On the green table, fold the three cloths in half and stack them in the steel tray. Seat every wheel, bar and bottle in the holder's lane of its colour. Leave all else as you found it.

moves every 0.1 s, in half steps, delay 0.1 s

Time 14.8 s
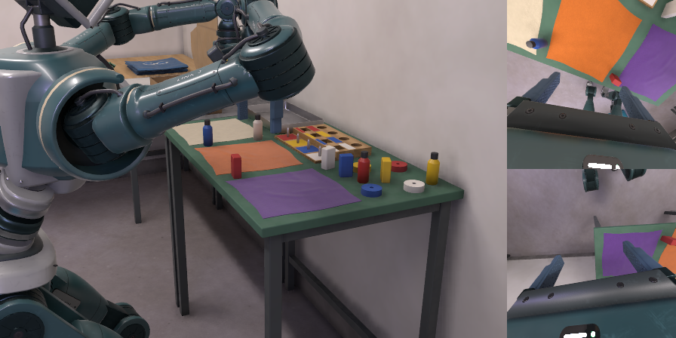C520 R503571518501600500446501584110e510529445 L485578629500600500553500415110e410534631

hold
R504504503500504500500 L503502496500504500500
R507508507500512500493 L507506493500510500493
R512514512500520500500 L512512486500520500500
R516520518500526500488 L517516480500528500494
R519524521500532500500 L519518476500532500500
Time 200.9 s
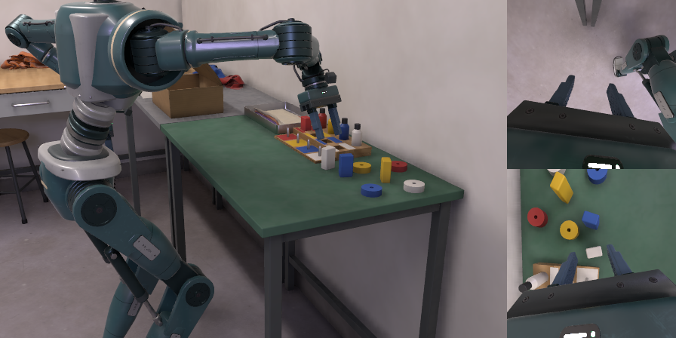C520 R551606614526591467421500438055e522537562 L376651711509600502526499403060e317545708

R503542490e501510504
R501542494500502500497
R500540498
R500534500
R500524500
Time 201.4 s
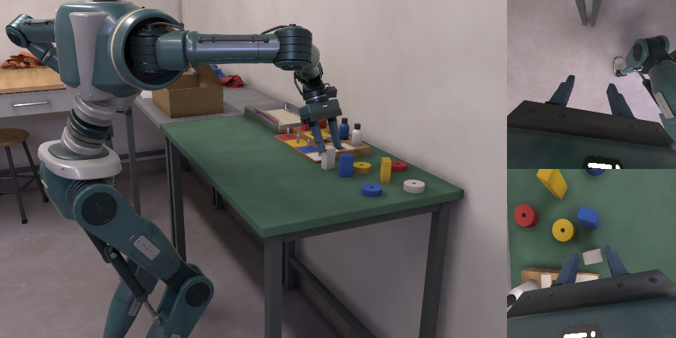C520 R552616612525591466421500439048e522541563 L376651711509600502526499403060e317544708

R500516500
R500508500
hold
hold
R500500500500500500495
hold
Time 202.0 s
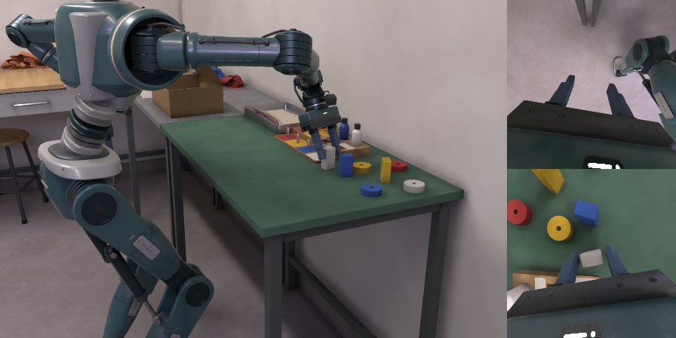C520 R552620612526591466421500439048e522543564 L376651711509600502526499403060e317544708

hold
R500500500500500500495
hold
R500500500500500500495
hold
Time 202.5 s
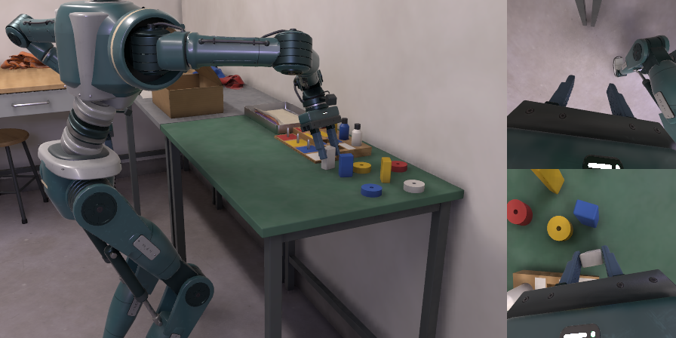C520 R552620612526591466421500439038e522543564 L376651711509600502526499403060e317544708

R500500500500500500495
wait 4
R500482500
R500464500
R500444500
R502434502500498500500
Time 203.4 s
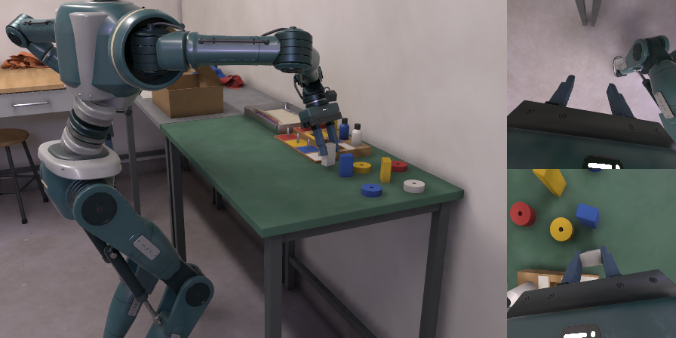C520 R552616612526591466421500439034e522541563 L376651711509600502526499403060e317544708

R507442511500488500500
R508464517500480500500
R509482519500474500500
R509490521500468500500
R509494521500466500500
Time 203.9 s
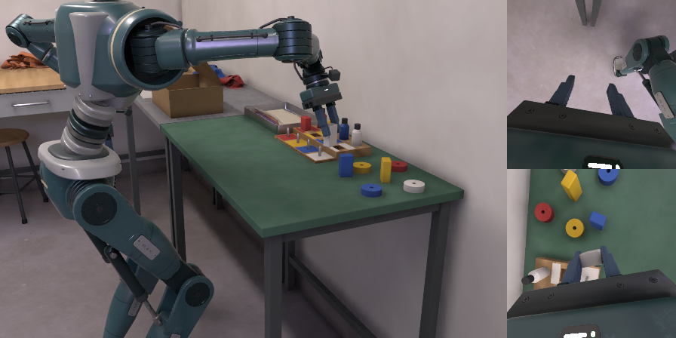C520 R554604615530591470429500429034e522536562 L376651711509600502526499403060e317544708

R509498521500466498500
R511500522500468498500
R511500524500468500500
R511500526500468500500
R511500526500466500500e498492498
